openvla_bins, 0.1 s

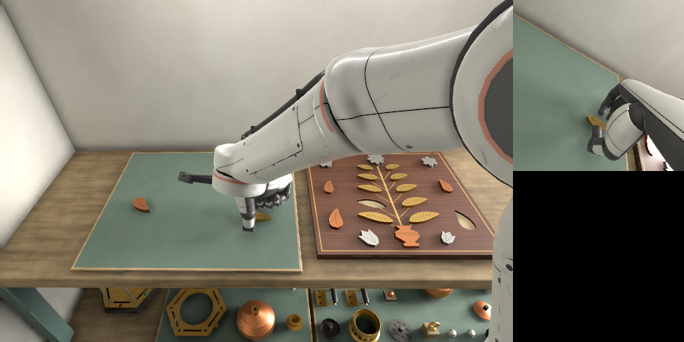R -3 107 779, 3 77 64, 27 -62 73, 14, tips 24 41 155, 25 92 156, 9 62 105, -14 57 93, -31 56 84. Base. Camera 605, -4 -76 -65

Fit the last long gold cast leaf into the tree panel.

128 128 128 128 128 128 18 128 128 128 128 126 128 128 128 128 128 128 128 128 128 128 128 128 128
